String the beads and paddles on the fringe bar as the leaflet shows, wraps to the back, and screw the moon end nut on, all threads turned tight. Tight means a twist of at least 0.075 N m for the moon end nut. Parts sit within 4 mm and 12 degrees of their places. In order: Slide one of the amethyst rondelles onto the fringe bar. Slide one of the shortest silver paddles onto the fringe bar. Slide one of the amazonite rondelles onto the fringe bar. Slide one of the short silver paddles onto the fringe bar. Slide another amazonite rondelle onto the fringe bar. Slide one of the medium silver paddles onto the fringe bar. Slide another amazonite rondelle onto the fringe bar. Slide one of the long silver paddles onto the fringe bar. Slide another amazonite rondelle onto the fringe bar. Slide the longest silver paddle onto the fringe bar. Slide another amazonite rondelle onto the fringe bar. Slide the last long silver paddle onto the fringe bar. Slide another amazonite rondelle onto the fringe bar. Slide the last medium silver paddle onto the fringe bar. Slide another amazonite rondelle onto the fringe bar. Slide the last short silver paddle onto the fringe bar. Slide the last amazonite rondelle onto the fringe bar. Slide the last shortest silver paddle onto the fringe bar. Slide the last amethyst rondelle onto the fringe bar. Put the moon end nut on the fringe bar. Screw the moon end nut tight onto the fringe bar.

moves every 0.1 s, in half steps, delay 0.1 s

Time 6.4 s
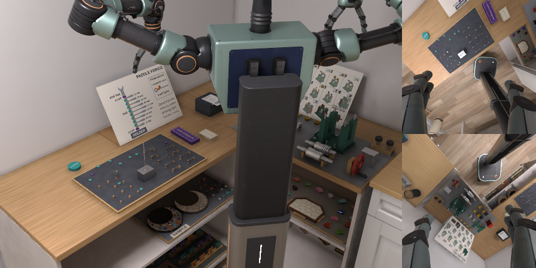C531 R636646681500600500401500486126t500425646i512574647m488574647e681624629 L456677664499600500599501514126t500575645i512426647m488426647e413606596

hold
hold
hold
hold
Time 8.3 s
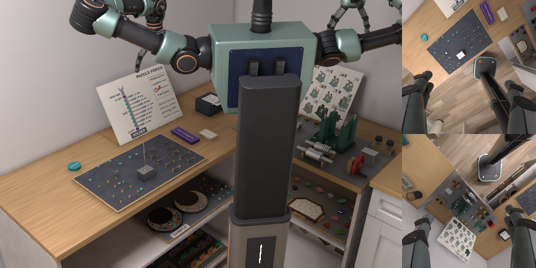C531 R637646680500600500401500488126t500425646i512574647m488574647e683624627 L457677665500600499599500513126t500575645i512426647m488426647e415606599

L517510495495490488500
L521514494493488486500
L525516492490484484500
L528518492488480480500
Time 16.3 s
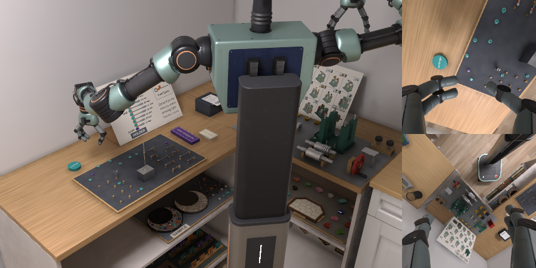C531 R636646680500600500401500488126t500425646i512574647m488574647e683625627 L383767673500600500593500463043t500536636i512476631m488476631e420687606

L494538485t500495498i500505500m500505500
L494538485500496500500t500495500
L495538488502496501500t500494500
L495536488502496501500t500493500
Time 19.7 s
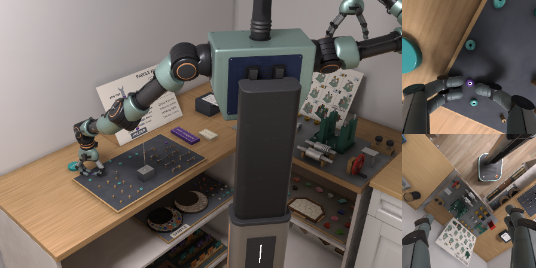C531 R636652680500600500401500488126t500425646i512574647m488574647e683631627 L380805666500600500596500473018t500518629i512483630m488483630e431705622

hold
Lt500496501i500504501m500504501
Lt500495500
Li500505500m500505500
L501500498t500496500i500505500m500505500
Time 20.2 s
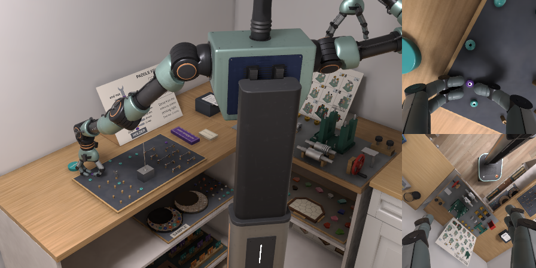C531 R637652680500600500401500488126t500425646i512574647m488574647e683631627 L380806666500600500596500473013t500515630i512485631m488485631e431705622

Lt500497500i500505500m500505500
Lt500497500i500505500m500505500
Lt500502500i500500499m500505500
Li500499500m500505500
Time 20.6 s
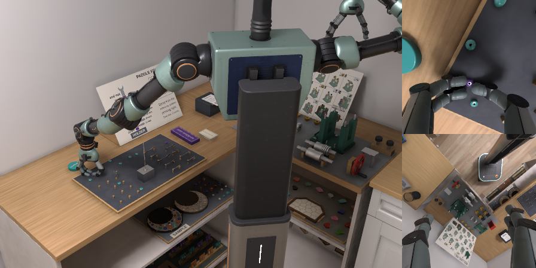C531 R637652680500600500401500488126t500425646i512574647m488574647e683631627 L380806666500600500596500473006t500512630i512489631m488491631e431705622

Lt500498499i500502499m500500499
Lt500496498i500504499m500500499
hold
Lm500501499
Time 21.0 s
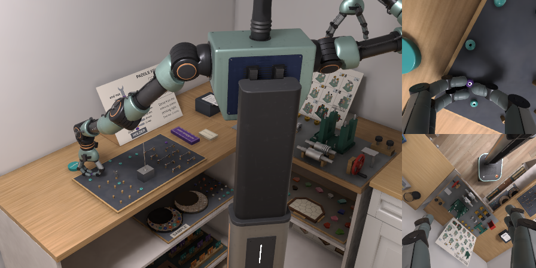C531 R636652680500600500401500488126t500425646i512574647m488574647e683631627 L380806666500600500596500473004t500512629i512489631m488493630e431705622

hold
hold
R500494497e498488496 L501494498
R500482497e498476496 L501482498e501486496
R501470496e498468499 L500470497e500472497
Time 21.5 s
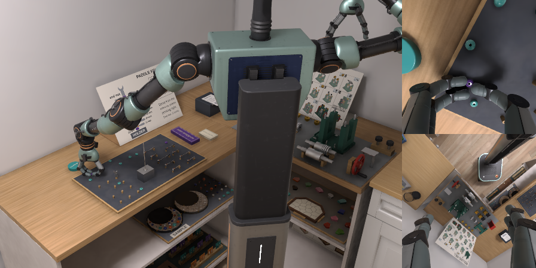C531 R636652680500600500401500488126t500425646i512574647m488574647e683630627 L380805666500600500596500473003t500512629i512489631m488494629e431704622

R501466496e500468503 L500466497e500466500
R501474498e500476503 L501474498e502474501
R501490498 Lt500497499i500505498
hold
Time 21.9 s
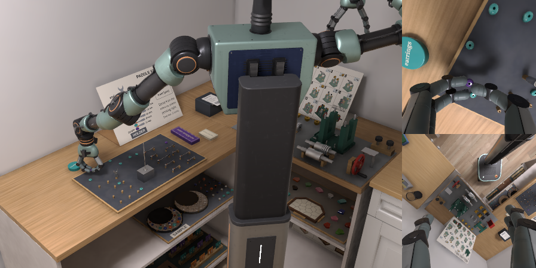C531 R636646680500600500401500488126t500425646i512574647m488574647e683624627 L380800666500600500596500473003t500512629i512489631m488494629e431699622

hold
hold
hold
L505478497502498501500
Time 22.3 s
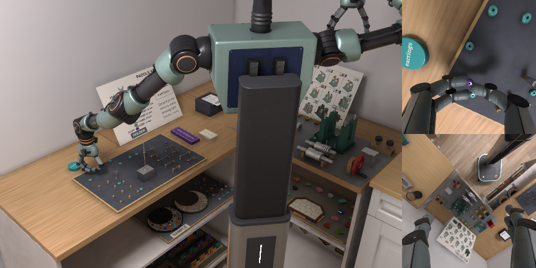C531 R636646680500600500401500488126t500425646i512574647m488574647e683624627 L380800666500600500596500473003t500512629i512489631m488494629e431699622

L516458500
L534444499500500500500
L548440501
L560436503
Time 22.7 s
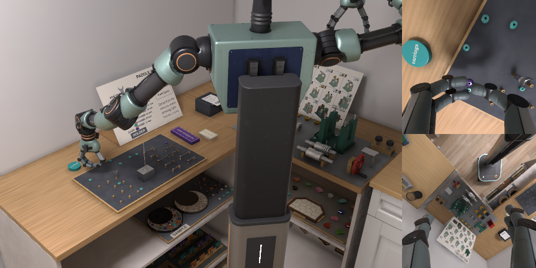C531 R636646680500600500401500488126t500425646i512574647m488574647e683624627 L383793666499600500596501474003t500512629i512489631m488494629e429698611

L573432505
L582428507
L586428508
L586430506
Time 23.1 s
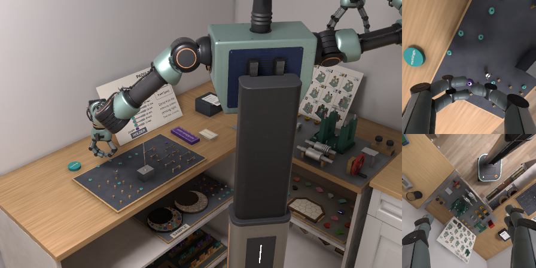C531 R636646680500600500401500488126t500425646i512574647m488574647e683624627 L396781667499600500596501474003t500512629i512489631m488494629e424692597

L588430502
L588436500
L590442494
L591452484
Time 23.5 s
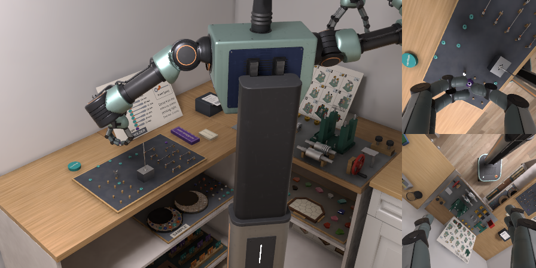C531 R636646680500600500401500488126t500425646i512574647m488574647e683624627 L416765668499600500596501474003t500512630i512489631m488494629e419683592

L588466471
L578480468
L557492472
L534500481
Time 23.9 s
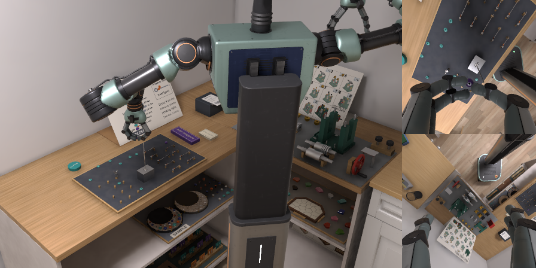C531 R637646680500600500401500488126t500425646i512574647m488574647e683624627 L433758664499600500596501474003t500512630i512489631m488494629e416677588

L513504490
L504504495
hold
hold
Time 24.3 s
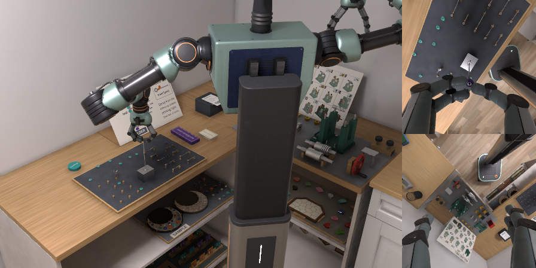C531 R637646680500600500401500488126t500425646i512574647m488574647e683624627 L439758660500600500596500474003t500512630i512489631m488494629e418678587

hold
L500506500
L500516500
L501520498499500502500
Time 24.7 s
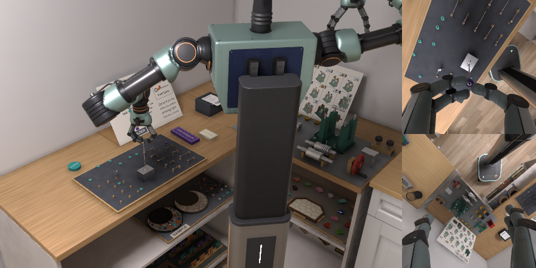C531 R637646680500600500401500488126t500425646i512574647m488574647e683624627 L439759661500600500596500474003t500512630i512489631m488494629e418680586

L500520497495500506500
L498522499488500511500
L500526500483500517500
L503526500478500521500
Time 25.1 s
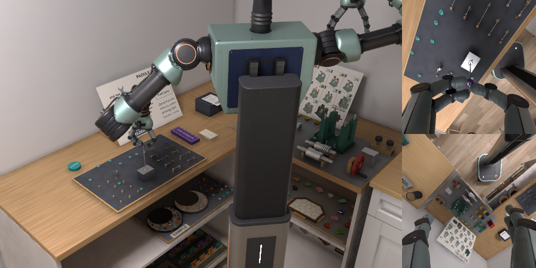C531 R636646680500600500401500488126t500425646i512574647m488574647e683624627 L438764660495600495596504474003t500512630i512489631m488494629e428692585

L503526500477500522500
L503528500477500522500
L503530500477500522500
L501528498477500522500
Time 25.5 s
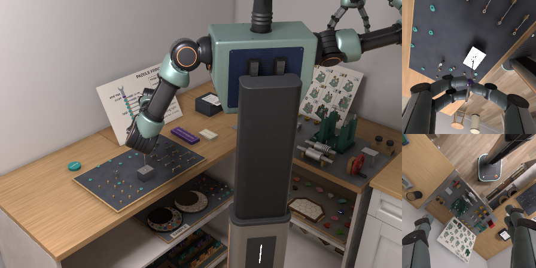C531 R637646680500600500401500488126t500425646i512574647m488574647e683624627 L439769660482596481595512472003t500512630i512490631m488494629e449711592

L501528498479500522500
L501536498485502516500
L500548497492502509500
L497562497
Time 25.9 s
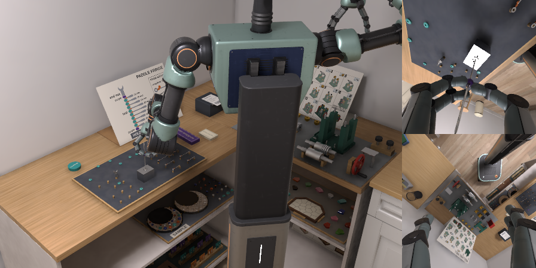C531 R637646680500600500401500488126t500425646i512574647m488574647e683624627 L439777660468589467593521469003t500512630i512490631m488494629e465719600

L497572497
L498564499500500500500
L498544499
L500526497
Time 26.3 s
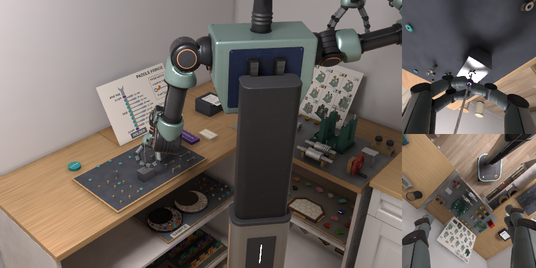C531 R637646680500600500401500488126t500425646i512574647m488574647e683624627 L439790660467588466593522469003t500512629i512489631m488494629e469720604

L500512497
hold
hold
L500498500
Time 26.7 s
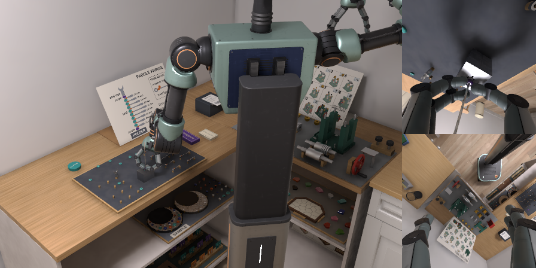C531 R637646680500600500401500488126t500425646i512574647m488574647e683624627 L439793660467588466593522469003t500511629i512489631m488494629e470720604

Lt500498499i500505496
Lt500499499i500504497
Lt500499500i500501499
Lt500501500i500499500m500499500
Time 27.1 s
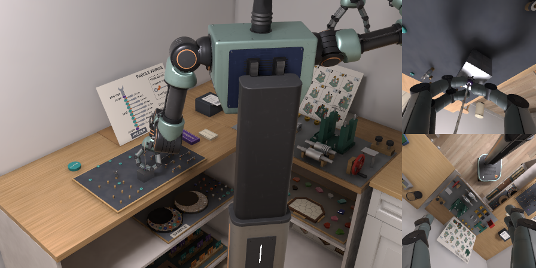C531 R637646680500600500401500488126t500425646i512574647m488574647e683624627 L439793660468588466593522469003t500512630i512489631m488494629e470720604

Lt500502500i500498500m500498500
Lt500504500i500497500m500496500
Lt500505500i500496500m500495500
Li500495500m500492501
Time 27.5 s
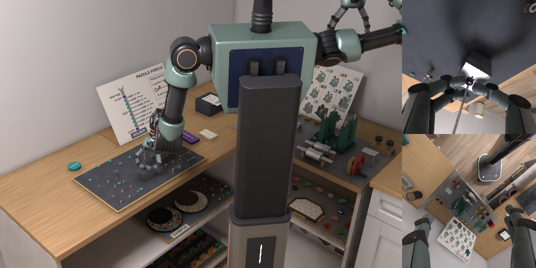C531 R637646680500600500401500488126t500425646i512574647m488574647e683624627 L439793661468588466593522469007t500514630i512487631m488492629e470720604

Lt500503500m500493501
Li500498500
Lm500497501
hold
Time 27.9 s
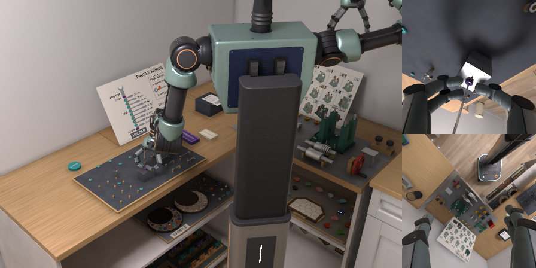C531 R637646680500600500401500488126t500425646i512574647m488574647e683624627 L439793660467588466593522469017t500518630i512483631m488485630e470720604

hold
hold
Li500500499
hold
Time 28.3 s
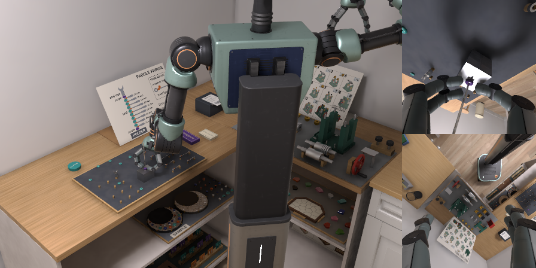C531 R637646680500600500401500488126t500425646i512574647m488574647e683624627 L439793660467588466593522469018t500518630i512483631m488484631e470720604

L497500497
hold
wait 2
L500476497
L500450497
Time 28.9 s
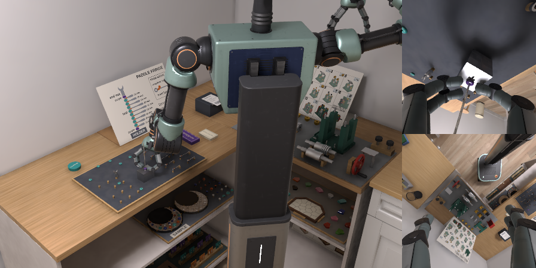C531 R637646680500600500401500488126t500425646i512574647m488574647e683624627 L439793660467588466593522469018t500518630i512483630m488484631e470720604

L500424497
L498412496
L497420497507498495500
L497440497513498487500
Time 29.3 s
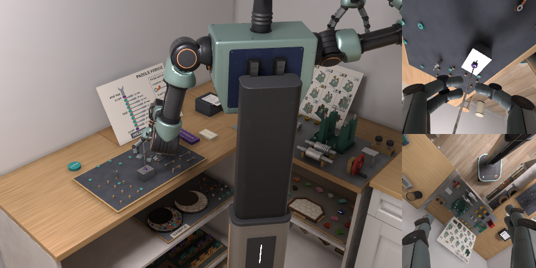C531 R637646680500600500401500488126t500425646i512574647m488574647e683624627 L439779660467588467592523469018t500518630i512483630m488484631e466719601

L495446496519500480500
L495442496525500476500
L495442496526500475500
L497444495525500476500t500497500i500502500m500503500
